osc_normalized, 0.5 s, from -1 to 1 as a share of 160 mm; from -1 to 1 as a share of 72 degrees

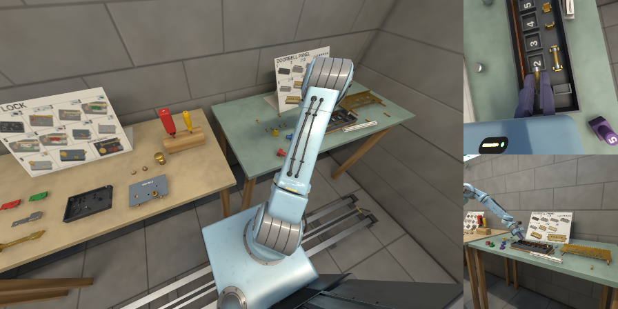R 443 -538 74, -1 -71 -71, -100 1 1, 10. Base. Camera 9 156 614, 57 -23 -79, -38 -93 0

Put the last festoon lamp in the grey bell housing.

[-0.217, -0.683, -0.006, -0.005, 0.005, -0.002, 0.99, 0.000, 0.000, 0.000]
